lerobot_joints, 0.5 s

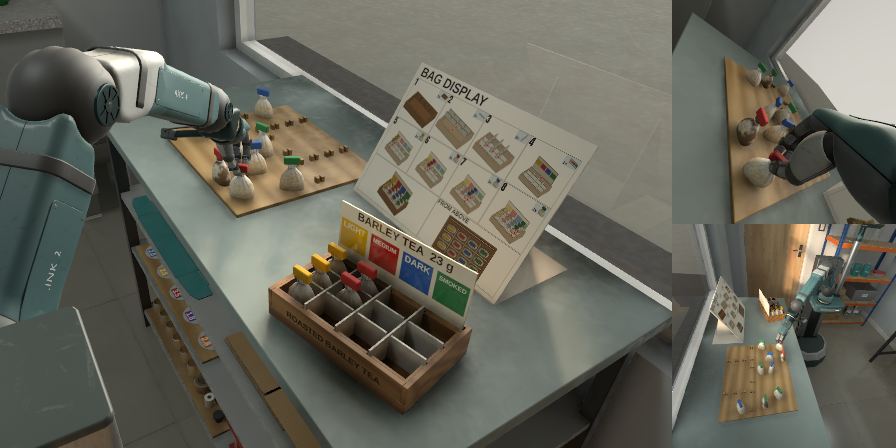R joints 44 39 81 13 -4, 586 -487 88, 10 -15 -98, 74 -64 18, 8, tips 15 35 124, 21 58 125, 4 58 125. Torso joints 473. Base. Camera -340 -110 642, 68 -46 -57, -53 -85 5
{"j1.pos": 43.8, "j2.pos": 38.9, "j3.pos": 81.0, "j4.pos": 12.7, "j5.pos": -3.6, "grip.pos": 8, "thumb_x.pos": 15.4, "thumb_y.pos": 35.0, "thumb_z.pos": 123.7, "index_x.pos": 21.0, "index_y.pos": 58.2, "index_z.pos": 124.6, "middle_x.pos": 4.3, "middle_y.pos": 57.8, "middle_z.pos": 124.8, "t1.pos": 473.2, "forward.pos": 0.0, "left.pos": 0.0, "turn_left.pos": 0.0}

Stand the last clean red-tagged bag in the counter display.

{"j1.pos": 49.7, "j2.pos": 29.5, "j3.pos": 91.1, "j4.pos": 11.8, "j5.pos": -3.6, "grip.pos": 0, "thumb_x.pos": 15.5, "thumb_y.pos": 38.5, "thumb_z.pos": 122.6, "index_x.pos": 20.8, "index_y.pos": 56.3, "index_z.pos": 124.0, "middle_x.pos": 4.3, "middle_y.pos": 56.0, "middle_z.pos": 124.1, "t1.pos": 473.3, "forward.pos": 0.0, "left.pos": 0.0, "turn_left.pos": 0.0}
